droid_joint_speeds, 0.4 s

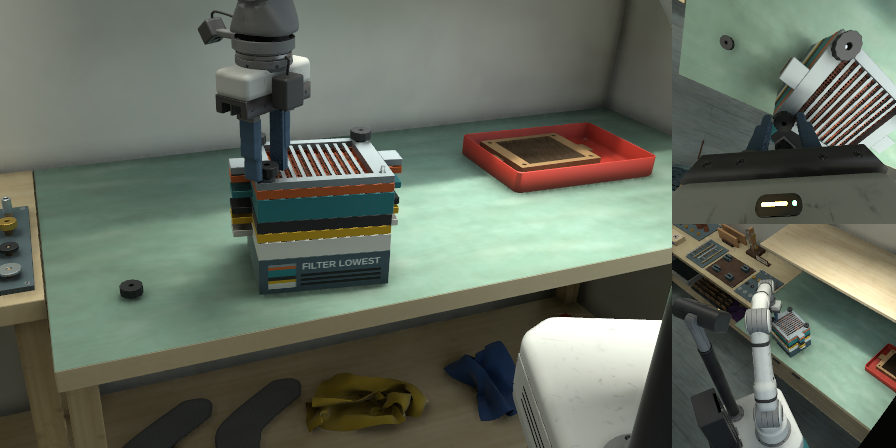R joints -68 27 93 0 61 -167, 271 510 974, 0 -1 -100, 82 -58 0, 35. Torso joints 435. Camera -539 426 1302, 90 0 -45, 1 -100 3

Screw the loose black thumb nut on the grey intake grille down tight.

[0.00, 0.00, 0.00, 0.00, 0.00, 0.00, 0.83, 0.000]
